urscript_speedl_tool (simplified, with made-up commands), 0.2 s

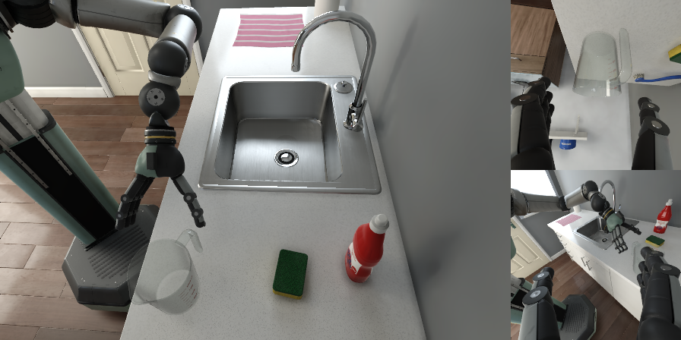R -500 360 211, 62 36 69, 70 12 -70, 126, tips 0 -75 145, 23 74 147, 0 74 147, -23 74 147. L -212 522 296, -2 64 -76, 100 0 -3, 126, tips 0 76 145, 23 -74 147, 0 -74 147, -23 -74 147. Camera 1608, -4 78 62, 100 5 0

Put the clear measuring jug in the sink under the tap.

right: speedl(in_tool([0.000, 0.000, 0.000, 0.00, 0.00, 0.00]), a=5)
right: rq_move(0)
right: set_thumb([0.000, 0.000, 0.000])
right: set_index([0.000, 0.000, 0.000])
right: set_middle([0.000, 0.000, 0.000])
right: set_ring([0.000, 0.000, 0.000])
left: speedl(in_tool([-0.003, 0.012, 0.117, 0.00, 0.00, 0.00]), a=5)
left: rq_move(0)
left: set_thumb([0.000, 0.000, 0.000])
left: set_index([0.000, 0.000, 0.000])
left: set_middle([0.000, 0.000, 0.000])
left: set_ring([0.000, 0.000, 0.000])
